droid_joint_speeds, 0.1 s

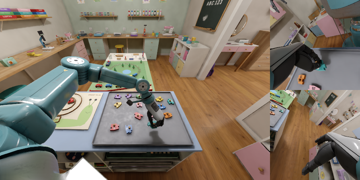R joints 88 122 -43 121 111 -78 8, 311 -480 352, 0 0 -100, 100 0 0, 96, tips 15 -12 123, 21 106 124, 4 106 125. L joints 100 39 -107 102 118 -46 -55, 443 78 75, -2 -2 -100, 22 98 -2, 4, tips 15 -36 124, 24 -55 125, 6 -56 125. Torso joints 227. Base. Head 29 41. Camera 176 42 529, 66 37 -65, 49 -87 0

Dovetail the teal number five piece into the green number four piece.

[0.00, -0.01, -0.05, 0.02, -0.03, 0.04, 0.01, 0.00, 0.000, 0.000, 0.000, 0.000, 0.000, 0.000, 0.000, 0.000, 0.000, 0.11, 1.09, -0.31, 0.71, -0.33, 0.39, 0.37, 1.00, 0.000, 0.000, 0.000, 0.000, 0.000, 0.000, 0.000, 0.000, 0.000, 0.012, 0.000, 0.000, 0.00, 0.00, 0.00]
